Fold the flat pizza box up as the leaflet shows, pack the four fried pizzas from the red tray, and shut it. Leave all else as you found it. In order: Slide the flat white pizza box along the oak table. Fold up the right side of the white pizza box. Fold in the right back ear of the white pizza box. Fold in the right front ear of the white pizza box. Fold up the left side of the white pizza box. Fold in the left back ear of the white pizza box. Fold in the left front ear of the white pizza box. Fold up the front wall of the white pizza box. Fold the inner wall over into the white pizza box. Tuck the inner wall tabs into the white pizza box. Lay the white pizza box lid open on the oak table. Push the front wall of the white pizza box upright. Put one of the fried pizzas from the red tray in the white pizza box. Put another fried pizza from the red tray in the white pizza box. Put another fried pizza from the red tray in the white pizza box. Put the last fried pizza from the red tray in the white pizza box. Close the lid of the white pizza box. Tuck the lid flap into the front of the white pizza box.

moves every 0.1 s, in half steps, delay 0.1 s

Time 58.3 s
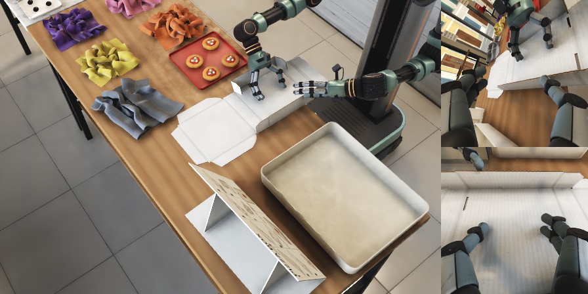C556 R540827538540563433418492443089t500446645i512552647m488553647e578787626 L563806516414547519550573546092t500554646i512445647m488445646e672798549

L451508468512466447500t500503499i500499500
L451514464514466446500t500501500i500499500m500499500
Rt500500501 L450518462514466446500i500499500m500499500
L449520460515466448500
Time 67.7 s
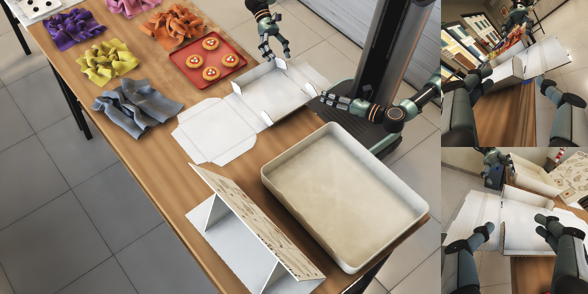C556 R547814572533533412425452454071t500456646i512542647m488545646e591795673 L590821523417507556547563562072t500545646i512456647m488456647e697793539

R486542587449504518500t500502500i500497500m500495500 L512542512524492526500
R498554561448510503500t500497500i500503500m500500501 L506540508520492523500t500496500i500503500m500503500
R511562528449512487500t500499500i500501500m500499500 L498534505517494521500t500499500i500501500m500501500
R512560503455512482500m500501500 L485526501511496514500
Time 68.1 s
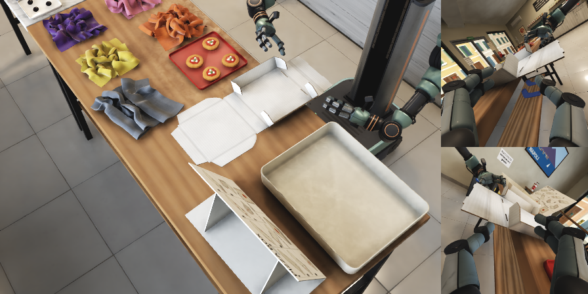C556 R547824586526498403424438481069t500456646i512542647m488543647e594794680 L592829524415483550532559574068t500543646i512458647m488458647e688796542

R505550487464510484500m500500499 L474518497506496508500
R495534476476508492500 L473514495503496505500
R489522472488506497500 L479512497503498505500
R490512480495504498500 L486506498502498504500
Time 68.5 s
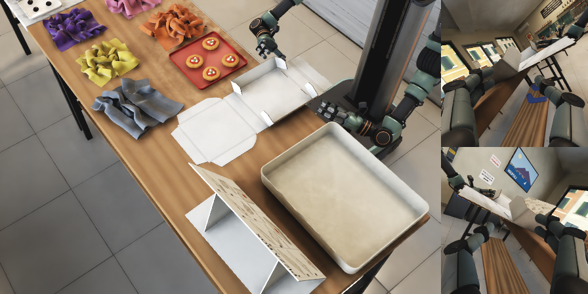C556 R546832582519478404419442498069t500456646i512542647m488542646e592797668 L587833523415477547527558577069t500543646i512458647m488458647e680796541

R494506487497502499500m500500501 L493502499
R497504495 L498500501
L498500501500500500500
hold
